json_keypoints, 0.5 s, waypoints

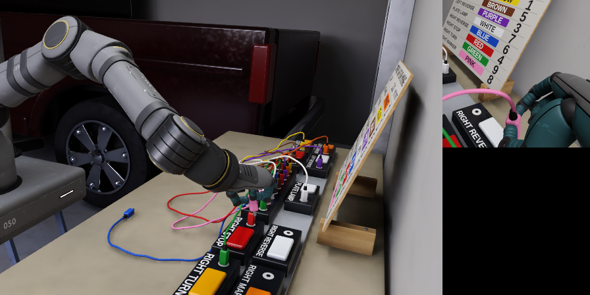R 625 62 145, -7 53 -85, 88 43 20, 3, tips 14 27 91, 15 49 93, 6 37 54. Base. Camera 773 -548 432, -32 90 -29, 94 35 6
{"arm": {"points": [632.9, -1.6, 246.5, 614.5, 56.8, 142.6, 635.1, 66.7, 147.2], "thumb": [14.1, 27.1, 90.8], "index": [15.4, 48.9, 92.6], "middle": [5.7, 37.3, 53.5]}, "base": [0.0, 0.0, 0.000]}

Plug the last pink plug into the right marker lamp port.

{"arm": {"points": [660.1, -78.1, 173.1, 648.1, 5.7, 87.5, 668.0, 6.5, 87.8], "thumb": [16.8, 46.8, 78.6], "index": [19.3, 30.4, 79.4]}, "base": [0.0, -0.1, 0.000]}
